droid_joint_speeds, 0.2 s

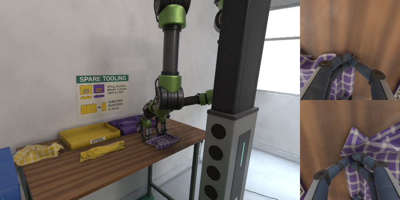R joints -32 -12 87 -30 -44 -132, 390 -69 858, 0 0 -100, -100 0 0, 3, tips 0 -11 146, 12 13 146, -12 6 147. L joints -32 -12 87 -29 -44 -132, 388 71 859, 0 -1 -100, 100 0 0, 0, tips 0 7 145, 12 -5 147, -12 -5 147. Torso joints 839. Base. Camera -430 777 1344, 73 -66 -21, -66 -75 4

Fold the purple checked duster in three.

[0.00, 0.00, 0.00, 0.00, 0.00, 0.00, 1.00, 0.000, 0.047, -0.022, 0.000, -0.034, -0.011, 0.000, -0.018, -0.014, 0.00, 0.00, 0.00, 0.00, 0.00, 0.00, 1.00, 0.000, -0.056, -0.041, 0.000, 0.044, -0.027, 0.000, 0.044, -0.027, 0.000, 0.000, 0.000, 0.00]
